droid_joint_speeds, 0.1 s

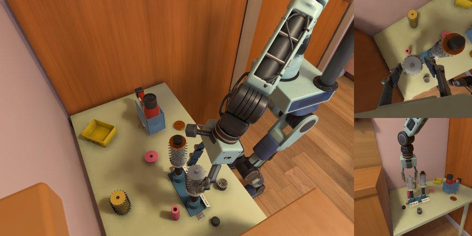R joints -50 33 -15 91 -8 42 49, 539 323 989, 34 -3 -94, -10 -100 0, 74. Torso joints 353. Camera 687 610 1606, -20 -62 -76, -94 33 -2

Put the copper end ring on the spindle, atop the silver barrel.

[0.04, -0.26, 0.02, -0.08, 0.02, 0.34, -0.12, 0.46, -0.001]
